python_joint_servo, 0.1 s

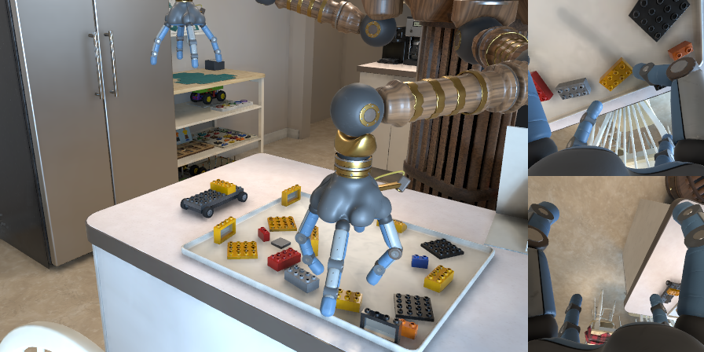R joints 50 106 -84 83 105 -98 -56, 752 -349 1233, 0 0 -100, 0 100 0, 195, tips 0 -110 179, 109 0 179, 0 109 179, -109 0 179. L joints 66 87 -93 68 88 -86 -39, 720 664 990, 0 0 -100, -76 65 0, 74, tips 0 47 179, 146 0 158, 0 -47 179, -144 0 160. Torso joints 349. Base. Camera 1128 1309 1439, -35 -87 -35, -93 37 1
right.servo_j([0.880, 1.845, -1.463, 1.443, 1.830, -1.707, -0.975])
right.gripper.move(0.195)
right.move_thumb(0.000, -0.110, 0.179)
right.move_index(0.109, 0.000, 0.179)
right.move_middle(0.000, 0.109, 0.179)
right.move_ring(-0.109, 0.000, 0.179)
left.servo_j([1.151, 1.526, -1.624, 1.179, 1.544, -1.499, -0.683])
left.gripper.move(0.074)
left.move_thumb(0.000, 0.047, 0.179)
left.move_index(0.146, 0.000, 0.158)
left.move_middle(0.000, -0.047, 0.179)
left.move_ring(-0.144, 0.000, 0.160)
torso.move(0.349)
base.move(0.000, 0.000, 0.000)

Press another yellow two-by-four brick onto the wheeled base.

left.servo_j([1.150, 1.526, -1.623, 1.178, 1.544, -1.499, -0.684])
left.move_index(0.146, 0.000, 0.157)
left.move_ring(-0.147, 0.000, 0.156)
